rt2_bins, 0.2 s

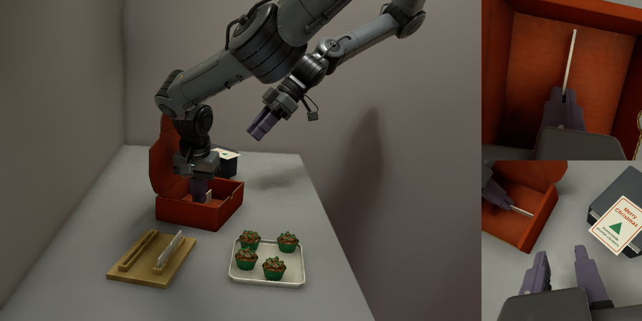R 403 -177 159, 53 37 -77, 57 -82 0, 30. L 472 14 35, 0 -26 -97, -100 0 0, 2. Base. Camera 71 1015 475, 28 -91 -30, -95 -31 6

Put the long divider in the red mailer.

0 128 128 128 128 128 128 175 128 128 126 128 128 128 200 128 128 128
